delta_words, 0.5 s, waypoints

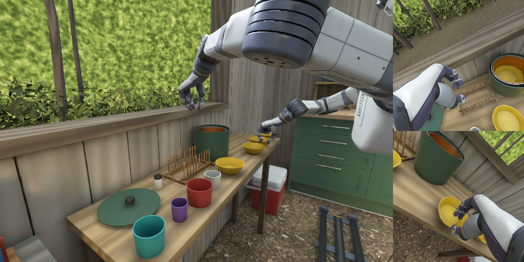R 361 280 943, -12 99 8, -82 -15 56, 20, tips 15 29 124, 24 64 125, 7 64 125, -10 40 66, -21 39 60. L -4 77 721, 15 97 21, 83 0 -56, 20, tips 15 -29 124, 24 -64 125, 6 -64 125, -10 -40 66, -21 -39 60. Base. Camera 362, 0 24 97, 100 0 0

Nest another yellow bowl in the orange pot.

R down 30 tipaway 0 open 1t500500500i500500500m500500500r500500500l500500500 L right 0t500500500i500500500m500500500r500500500l499500500 B500500500
